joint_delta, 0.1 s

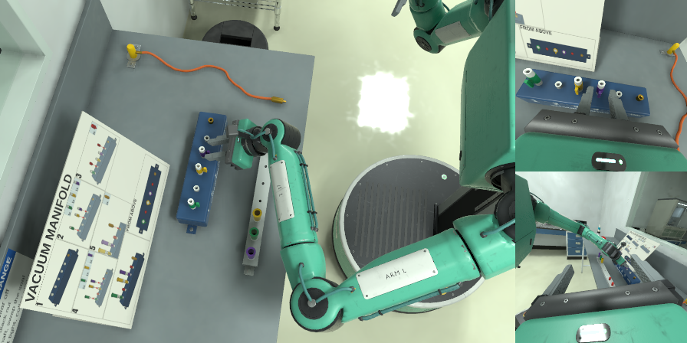R joints 8 24 33 139 -66 88 -45, 371 -246 333, 28 96 -7, 91 -24 33, 110. L joints 66 29 -83 103 16 -76 -100, 696 82 96, 80 1 -61, 1 -100 0, 30. Torso joints 619. Base. Camera 505 548 1217, 6 -36 -93, -99 -16 0

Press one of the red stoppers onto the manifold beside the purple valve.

R500500500500500500500500 L500500500581493424524500 B500500500
